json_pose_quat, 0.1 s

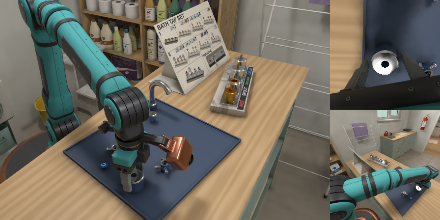R 465 -532 48, 0 0 -100, 32 95 0, 68. Base. Camera 567 -1078 652, -2 82 -58, 100 2 -1
{"arm": {"position": [0.465, -0.532, 0.048], "rotation": [0.002, -0.162, -0.987, -0.001], "gripper": 0.068}, "base": [0.000, 0.000, 0.000]}

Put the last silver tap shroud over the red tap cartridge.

{"arm": {"position": [0.466, -0.532, 0.047], "rotation": [0.003, -0.163, -0.987, -0.001], "gripper": 0.028}}
